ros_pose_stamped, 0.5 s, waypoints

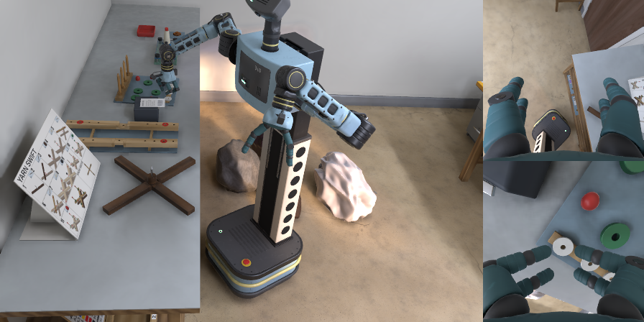R 202 -576 48, 0 0 -100, 7 -100 0, 27, tips 19 -22 109, 19 21 109, -19 22 109, -19 -21 109. L 402 469 436, 42 24 -88, 73 -67 16, 112, tips 19 66 131, 19 -66 131, -19 -66 131, -19 66 131. Base. Camera 1076 1237 1196, -48 -63 -61, -83 56 7
right_pose: {position: {x: 0.2020, y: -0.5757, z: 0.0479}, orientation: {x: 0.999, y: 0.034, z: 0.000, w: 0.002}}
right_gripper: {position: 0.0268}
right_thumb: {thumb_x: 0.0185, thumb_y: -0.0218, thumb_z: 0.1088}
right_index: {index_x: 0.0186, index_y: 0.0211, index_z: 0.1087}
right_middle: {middle_x: -0.0186, middle_y: 0.0216, middle_z: 0.1091}
right_ring: {ring_x: -0.0186, ring_y: -0.0211, ring_z: 0.1089}
left_pose: {position: {x: 0.4015, y: 0.4694, z: 0.4361}, orientation: {x: -0.878, y: -0.408, z: -0.247, w: 0.023}}
left_gripper: {position: 0.1117}
left_thumb: {thumb_x: 0.0186, thumb_y: 0.0661, thumb_z: 0.1310}
left_index: {index_x: 0.0186, index_y: -0.0661, index_z: 0.1311}
left_middle: {middle_x: -0.0186, middle_y: -0.0661, middle_z: 0.1311}
left_ring: {ring_x: -0.0186, ring_y: 0.0661, ring_z: 0.1310}
base: {forward: 0.0000, left: 0.0000, turn_left: 0.000}

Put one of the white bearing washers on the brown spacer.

right_pose: {position: {x: 0.2027, y: -0.5751, z: 0.0072}, orientation: {x: 0.999, y: 0.034, z: 0.000, w: 0.002}}
right_gripper: {position: 0.0271}
right_thumb: {thumb_x: 0.0185, thumb_y: -0.0220, thumb_z: 0.1089}
right_index: {index_x: 0.0186, index_y: 0.0214, index_z: 0.1089}
right_middle: {middle_x: -0.0186, middle_y: 0.0219, middle_z: 0.1092}
right_ring: {ring_x: -0.0186, ring_y: -0.0213, ring_z: 0.1090}
left_pose: {position: {x: 0.4016, y: 0.4693, z: 0.4361}, orientation: {x: -0.878, y: -0.408, z: -0.248, w: 0.022}}
base: {forward: -0.0001, left: 0.0001, turn_left: 0.000}
